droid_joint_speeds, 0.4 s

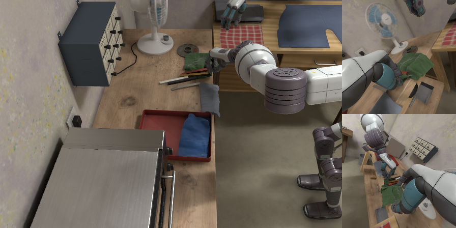R joints 84 87 -61 110 118 -43 -41, 641 -403 1003, 16 19 -97, 62 74 25, 64, tips 21 16 153, 30 100 154, 6 100 154. L joints 118 17 -112 103 27 -48 86, 723 -201 876, 21 -15 -97, -80 54 -26, 0, tips 21 -48 153, 31 -64 155, 6 -61 154. Torso joints 436. Base. Camera 791 1004 1855, 9 -67 -74, -100 -9 -4

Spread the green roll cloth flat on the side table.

[0.00, 0.00, 0.00, 0.00, 0.00, 0.00, -0.01, 0.46, 0.000, 0.000, 0.000, 0.000, 0.000, 0.000, 0.000, 0.000, 0.000, -0.35, 0.20, 0.08, 0.23, -0.99, -0.18, 0.36, 1.00, 0.000, 0.000, 0.000, 0.000, 0.000, 0.000, 0.000, 0.000, 0.000, 0.002, 0.000, 0.000, 0.000]
